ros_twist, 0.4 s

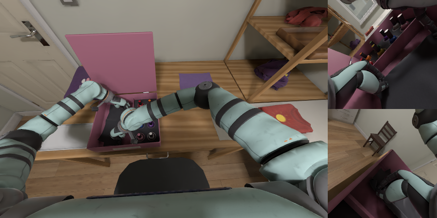R 307 206 24, 0 0 -100, -3 100 0, 0, tips 14 38 102, 19 48 105, 3 47 104. L 476 211 24, 0 0 -100, -3 100 0, 0, tips 14 -37 102, 15 -47 105, 3 -46 104. Base. Head -3 52. Camera 124 -1 589, 52 -3 -85, -5 -100 1

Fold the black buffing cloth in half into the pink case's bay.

right_twist: {linear: {x: 0.001, y: -0.016, z: -0.001}, angular: {x: 0.00, y: 0.00, z: 0.00}}
right_gripper: {position: 0.000}
right_thumb: {thumb_x: -0.006, thumb_y: -0.053, thumb_z: 0.022}
right_index: {index_x: 0.004, index_y: 0.032, index_z: 0.011}
right_middle: {middle_x: 0.001, middle_y: 0.022, middle_z: 0.007}
left_twist: {linear: {x: 0.001, y: -0.017, z: -0.003}, angular: {x: 0.00, y: 0.00, z: 0.00}}
left_gripper: {position: 0.000}
left_thumb: {thumb_x: -0.004, thumb_y: 0.051, thumb_z: 0.021}
left_index: {index_x: 0.002, index_y: -0.037, index_z: 0.013}
left_middle: {middle_x: -0.001, middle_y: -0.027, middle_z: 0.007}
cmd_vel: {linear: {x: 0.000, y: 0.000}, angular: {z: 0.000}}
head: {pan: 0.00, tilt: 0.00}
